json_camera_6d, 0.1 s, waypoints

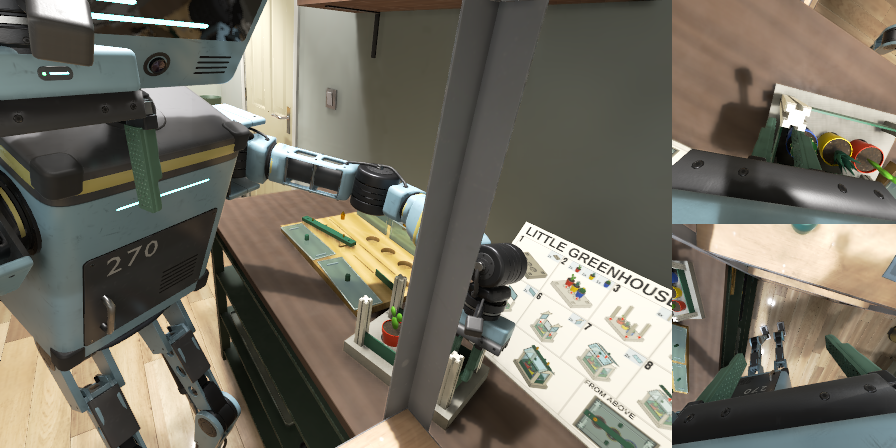R -198 -3 279, -7 89 44, -50 35 -79, 110. L 220 259 656, -18 93 32, -73 -35 59, 24. Base. Camera 600, 7 -89 -44
{"right": {"position": [-0.198, -0.003, 0.279], "rotation": [0.862, 0.276, -0.426, -0.503, 0.354, -0.789], "gripper": 0.110}, "left": {"position": [0.220, 0.259, 0.656], "rotation": [-0.662, 0.121, -0.740, -0.726, -0.347, 0.593], "gripper": 0.024}, "base": [0.000, 0.000, 0.000]}

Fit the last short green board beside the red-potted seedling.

{"right": {"position": [-0.198, -0.003, 0.279], "rotation": [0.862, 0.275, -0.426, -0.503, 0.354, -0.789], "gripper": 0.110}, "left": {"position": [0.218, 0.191, 0.658], "rotation": [-0.532, 0.168, -0.830, -0.831, -0.294, 0.473], "gripper": 0.024}, "base": [0.000, 0.000, 0.000]}
